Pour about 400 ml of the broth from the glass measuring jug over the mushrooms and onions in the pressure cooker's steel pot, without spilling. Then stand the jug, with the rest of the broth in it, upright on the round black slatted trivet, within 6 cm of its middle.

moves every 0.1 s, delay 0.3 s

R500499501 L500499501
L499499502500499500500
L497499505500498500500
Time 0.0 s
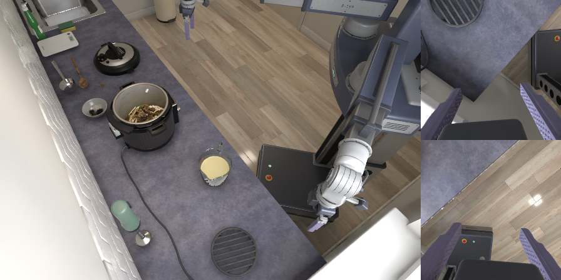C557 R475711541500600500520500598080e499648536 L579711314500600500519500598079e591648336

L493499511499496501500
L488499518499493501500
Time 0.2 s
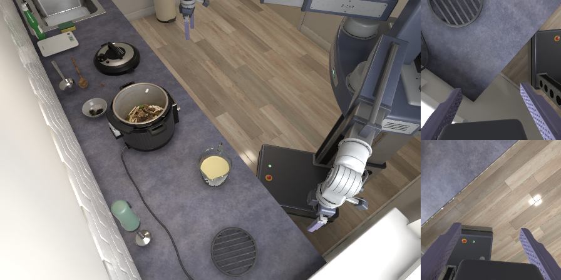C557 R474711541500600500520500598080e499648536 L579711315500600500519500598079e591648336

L482499527499489502500
L477499534499486502500
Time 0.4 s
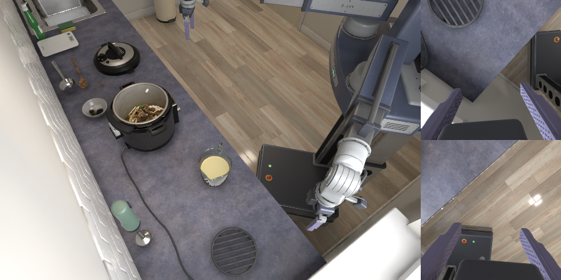C557 R474711541500600500520500598080e499648536 L578711316500600500518500598079e591648337

L472499539499483502500
L469499543499481503500
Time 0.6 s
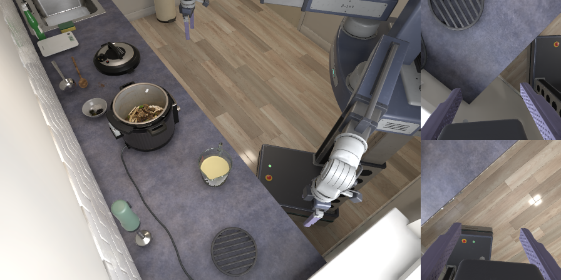C557 R474711541500600500520500598080e499648536 L575711319499600499512501599079e590648340

L468499544498480503500
L469499545498480503500
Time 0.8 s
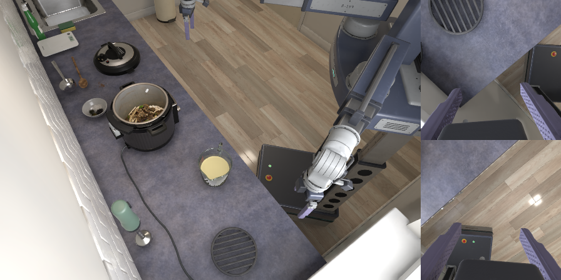C557 R474711541500600500520500598080e499648536 L570711326498600498502502600079e587648346

L469498545499480503500
L469498544499481503500
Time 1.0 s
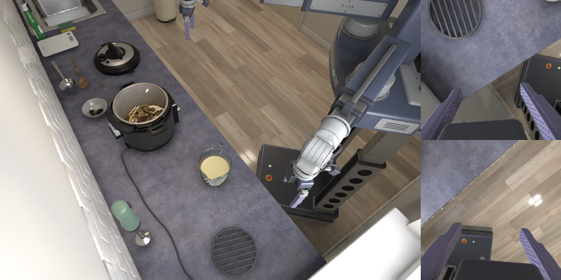C557 R474711541500600500520500598080e499648536 L564711335496600497488503599079e583648354

R501499500 L470499544499480503500
L470499544499480503500
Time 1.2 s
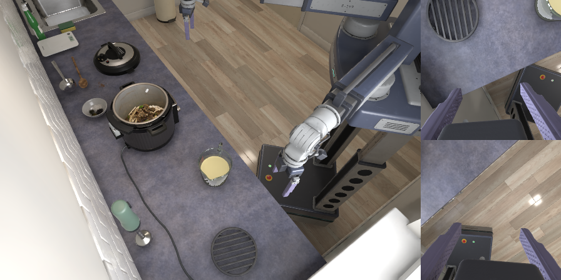C557 R474711541500600500520500598080e499648536 L557711344496600494475504597079e579648362

L470499544499480504500
L470498544499480504500
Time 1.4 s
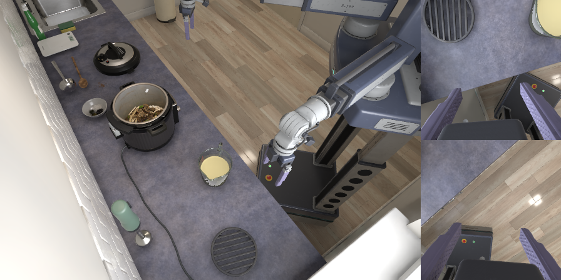C557 R474711541500600500520500598080e499648536 L551711352495600493462505592079e575648370

L471498544499480503500
L472498543499480503500
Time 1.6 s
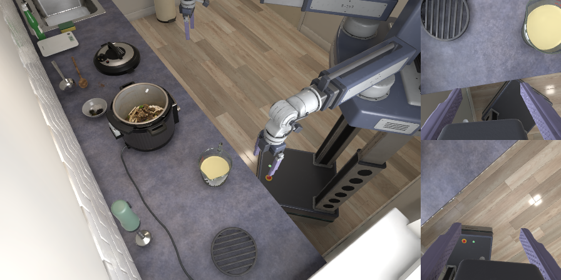C557 R475711541500600500520500598080e499648536 L545711361494599491450505586079e571648378

L472498543499480503500
L473498544499480503500
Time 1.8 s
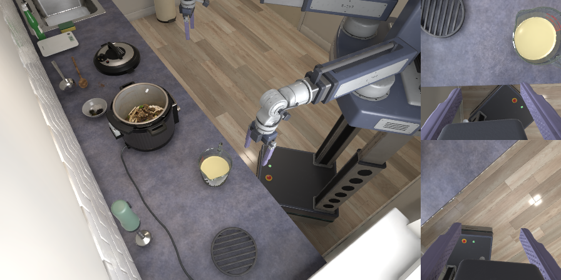C557 R475711541500600500520500598080e499648536 L539710370493599489438504578079e567648386

L473498544499480503500
L474498544499480503500
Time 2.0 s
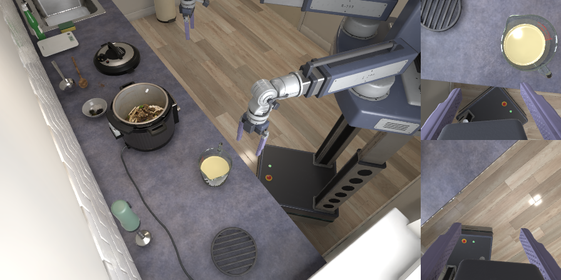C557 R474711541500600500520500598080e499648536 L533710378493599487428504569079e562648393

L475498542499481503500
L477498539499482503500
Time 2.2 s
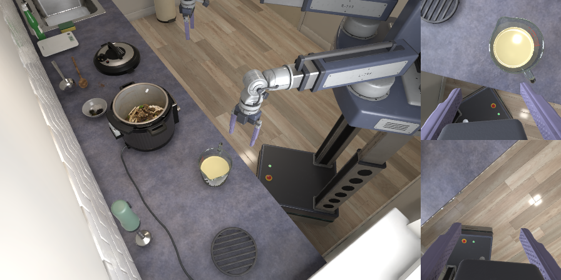C557 R474711541500600500520500598080e499648536 L528710387493599485419504558079e558648400

L481498534499484503500
L485499527500487502500
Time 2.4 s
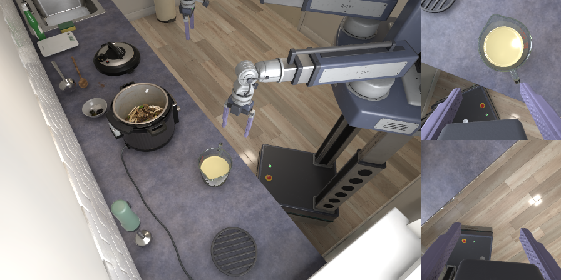C557 R474711541500600500520500598080e499648536 L522710396494598483412503547079e552648408

L490499519500491501500
L493499512500495501500
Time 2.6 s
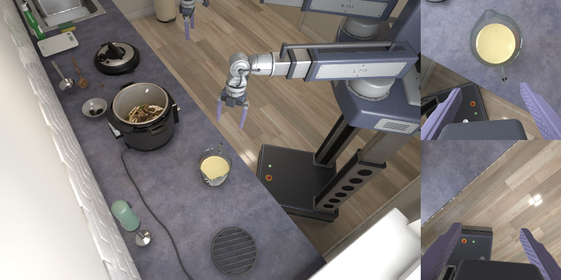C557 R474711541500600500520500598080e499648536 L518710403494598481407502536079e547648415

L497499507500497501500
hold
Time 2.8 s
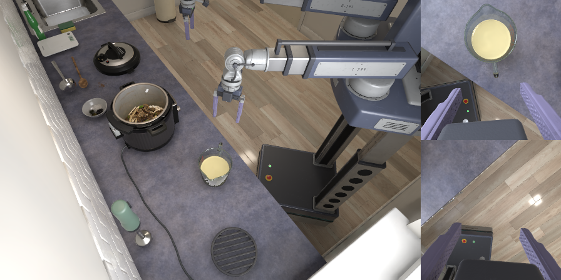C557 R474711541500600500520500598080e499648536 L515710408495598480404501528079e544648420

hold
hold
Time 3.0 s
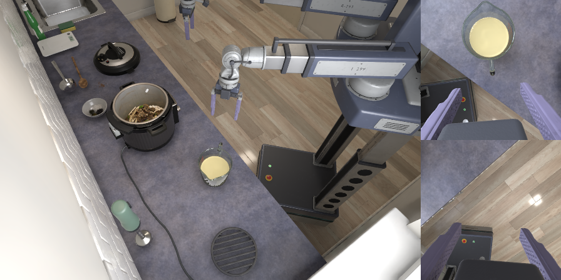C557 R474711541500600500520500598080e499648536 L513710410495598479403500525079e542648423

hold
hold
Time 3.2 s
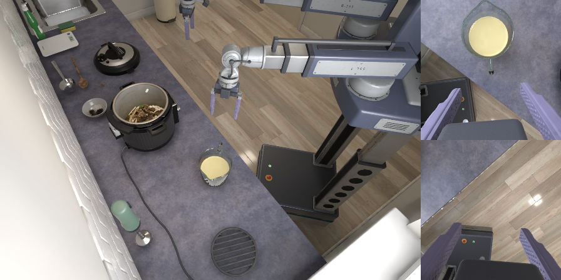C557 R474711541500600500520500598080e499648536 L513710411495598480403500524079e542648423

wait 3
R501501500 L501502500
R501506500e500507500 L501506500e500507500
R500511500e500512500 L501511500e500512500
R500516500e500517500 L501516500e500517500
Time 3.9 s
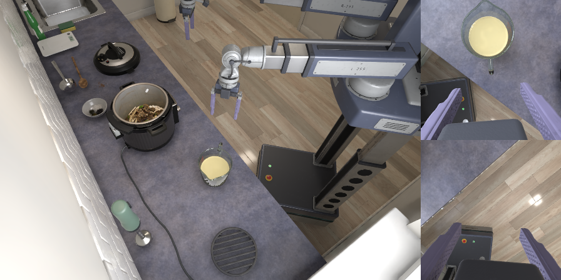C557 R474711541500600500520500598080e499648536 L513710411495598480403500524079e542648423

R500521500e500521500 L501521500e499521499
R501525500e500524500 L500525500e499524499
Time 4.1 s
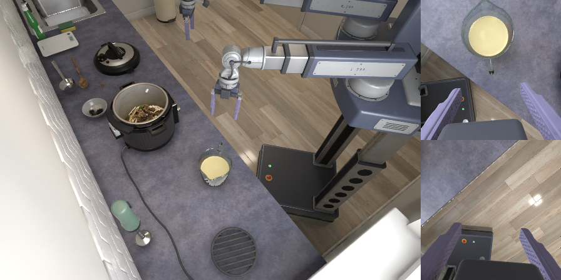C557 R475712541500600500520500598080e499649536 L513711411495598480403500524079e542649423

R501529500e500525500 L500529500e498525498
R501530500e500524500 L501530500e499524497
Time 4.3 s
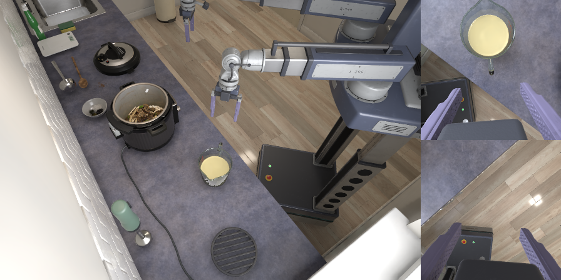C557 R474715541500600500520500598080e499652536 L513714411495598480403500524079e542652423

R501530500e500524500 L501530500e499524498
R501529500e500524500 L501529500e499524499
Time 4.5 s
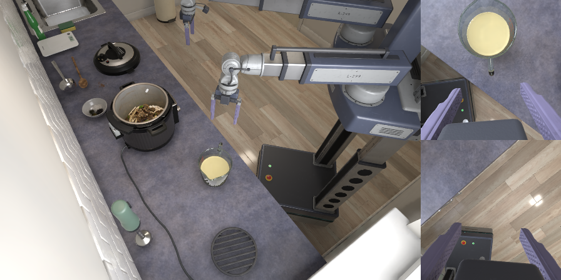C557 R474720541500600500520500598080e499657536 L513719411495598480403500524079e542657423

R501530500e500524500 L500530500e499524499
R500530500e500524500 L501529500e499524499
